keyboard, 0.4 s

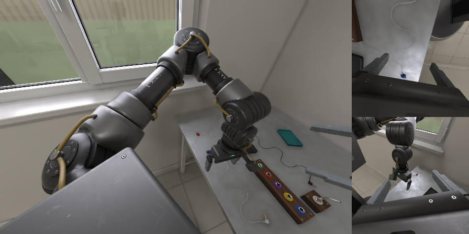R 337 242 164, -73 30 61, 52 -34 79, 110. L 185 465 238, 0 100 0, -97 0 -24, 110. Base. Camera 535, 0 65 76, 100 0 0

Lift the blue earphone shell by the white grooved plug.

L> d1 f1 B 62 4 7.7
